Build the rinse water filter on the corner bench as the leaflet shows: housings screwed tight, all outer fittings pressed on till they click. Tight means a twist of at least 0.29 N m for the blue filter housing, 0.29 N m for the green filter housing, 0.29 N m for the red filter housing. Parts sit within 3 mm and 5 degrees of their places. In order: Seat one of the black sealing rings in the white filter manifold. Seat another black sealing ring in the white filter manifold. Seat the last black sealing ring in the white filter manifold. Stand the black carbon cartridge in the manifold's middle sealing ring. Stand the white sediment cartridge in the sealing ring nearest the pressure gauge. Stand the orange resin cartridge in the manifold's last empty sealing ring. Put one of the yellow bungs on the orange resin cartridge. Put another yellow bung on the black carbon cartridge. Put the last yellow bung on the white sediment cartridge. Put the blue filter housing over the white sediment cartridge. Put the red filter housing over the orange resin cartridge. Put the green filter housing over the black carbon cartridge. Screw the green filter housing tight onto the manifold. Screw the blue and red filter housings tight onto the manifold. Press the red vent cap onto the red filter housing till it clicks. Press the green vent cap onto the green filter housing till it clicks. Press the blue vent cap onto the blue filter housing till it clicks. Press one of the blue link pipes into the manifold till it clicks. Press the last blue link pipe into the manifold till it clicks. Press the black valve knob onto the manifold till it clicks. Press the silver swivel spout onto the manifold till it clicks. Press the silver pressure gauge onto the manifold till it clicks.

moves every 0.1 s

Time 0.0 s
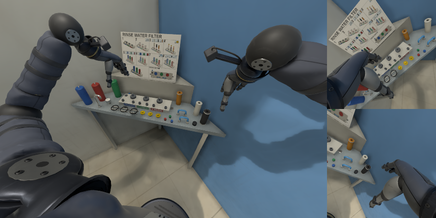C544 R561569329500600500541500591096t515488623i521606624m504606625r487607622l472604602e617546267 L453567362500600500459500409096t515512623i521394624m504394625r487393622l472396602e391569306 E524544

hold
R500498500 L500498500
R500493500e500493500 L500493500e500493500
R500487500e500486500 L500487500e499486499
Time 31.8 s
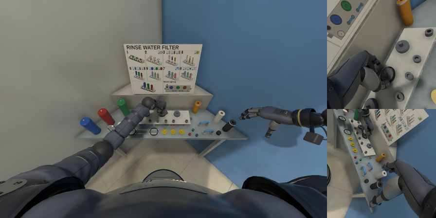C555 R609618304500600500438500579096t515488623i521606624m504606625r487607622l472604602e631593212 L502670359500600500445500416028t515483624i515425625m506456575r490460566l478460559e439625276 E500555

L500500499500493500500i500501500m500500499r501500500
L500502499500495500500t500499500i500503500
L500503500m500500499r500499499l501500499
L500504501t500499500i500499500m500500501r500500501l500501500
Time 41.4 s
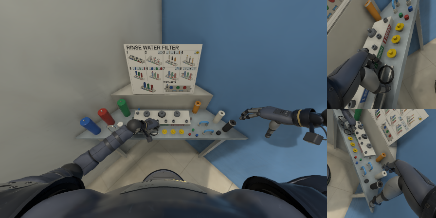C555 R609618304500600500438500579096t515488623i521606624m504606625r487607622l472604602e630593212 L488682326500600500428500431045t515494624i515412626m506456574r490460566l479461560e414626254 E500555

L499508500
hold
L500500500
Lt500496500i500503500
Lt500495500i500504500
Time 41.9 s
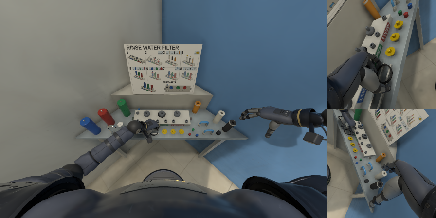C555 R609618304500600500438500579096t515488623i521606624m504606625r487607622l472604602e631593212 L488684326500600500428500431044t515494624i515413626m506456574r490460566l479461560e414627254 E500555

Lt500495500i500504500
Lt500496500i500504500
Lt500498500i500502500l500500499
Lm500500498r500500499
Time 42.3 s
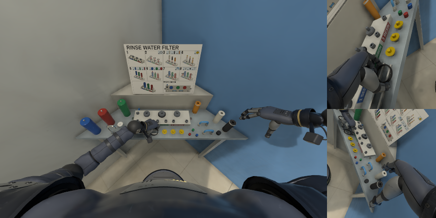C555 R609618304500600500438500579096t515488623i521606624m504606625r487607622l472604602e631593212 L488684326500600500428500431038t515489624i515417626m506456574r490460566l479461560e414627254 E500555

L500499500i500502500r500500498l500500498
L500496500t500498500
L500492500m500500499
L500490500
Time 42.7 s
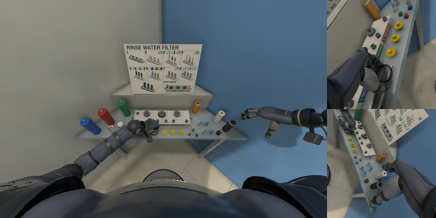C555 R609618304500600500438500579096t515488623i521606624m504606625r487607622l472604602e630593212 L488682326500600500428500431037t515489624i515418626m506456572r490460564l479461558e414627254 E500555

L500490500i500502500r500499499
L499494500
hold
Lt501498500
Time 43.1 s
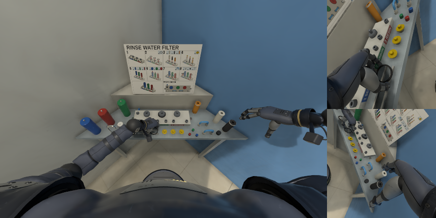C555 R609618304500600500438500579096t515488623i521606624m504606625r487607622l472604602e630593212 L488679326500600500428500431036t515488624i515418626m506456572r490459563l479461558e413626254 E500555

L500500500i500502500m500500499
L500498500
L500490500t500498500
L501480501
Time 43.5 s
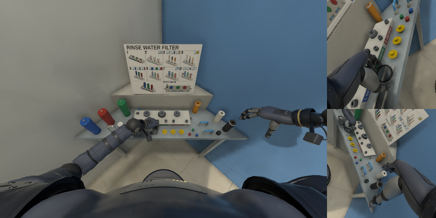C555 R609618304500600500438500579096t515488623i521606624m504606625r487607622l472604602e630593212 L488677326500600500428500431035t515487624i515419626m506456571r490459563l479461558e413626254 E500555

L507470505t499498500i500502500
L515466511
L527476522
L538490530t500497500
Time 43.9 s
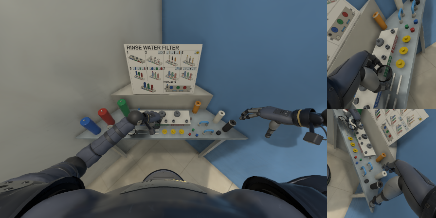C555 R609618304500600500438500579096t515488623i521606624m504606625r487607622l472604602e631593212 L493666330500600501428500431034t515487624i515420626m506456571r490459563l479461558e418626262 E500555

L543497533
L544499533
L543499532t500499500i500502500m500500501
L542499532r500500501
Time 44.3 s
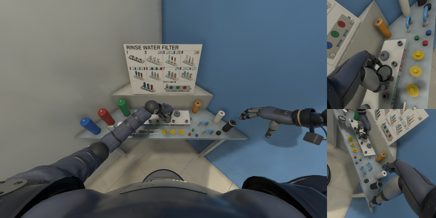C555 R609618304500600500438500579096t515488623i521606624m504606625r487607622l472604602e630593212 L514665346500600500428499431033t515485624i515420626m506456571r490459563l479461558e437624276 E500555

L540500531
L537502528
L526506520
L514509512e514491510
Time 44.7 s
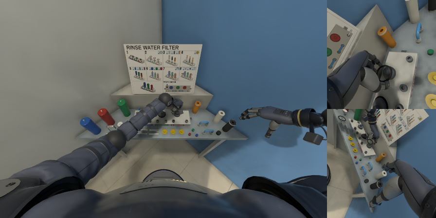C555 R609618304500600500438500579096t515488623i521606624m504606625r487607622l472604602e630593212 L529666357500600499427499431032t515486624i515421626m506456572r490459564l479461558e454618286 E500555

L505507505e503495506
hold
Ll500500501
hold
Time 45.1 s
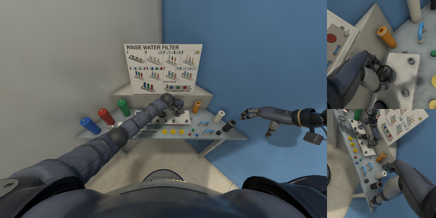C555 R609618304500600500438500579096t515488623i521606624m504606625r487607622l472604602e631593212 L531667359500600500428500431032t515486624i515421626m506456572r490459564l479461558e455617288 E500555

L500502500
L500506500i500501500l500500499
L499510499t500501500i500499500e498499502
L499513499t500502500i500497500e497498503
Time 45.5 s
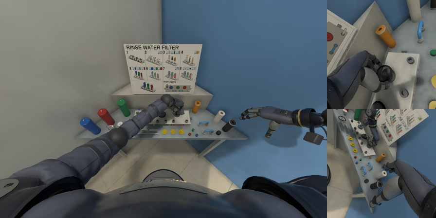C555 R609618304500600500438500579096t515488623i521606624m504606625r487607622l472604602e630593212 L531669359500600500428500431033t515486624i515420626m506456572r490459564l478461558e454617288 E500555

L499513500t500503500e499498502
L500510500e500499501
L500506500l500500501
L500504500m500500501r500500501
